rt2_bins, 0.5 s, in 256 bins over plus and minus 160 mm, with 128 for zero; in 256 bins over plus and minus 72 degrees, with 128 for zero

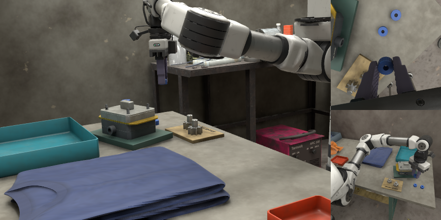R 633 -205 140, 1 -1 -100, -26 -96 0, 24. Base. Camera 696 1056 328, -5 -97 -22, -100 6 -6

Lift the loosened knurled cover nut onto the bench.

0 117 109 68 130 128 40 255 128 128 128
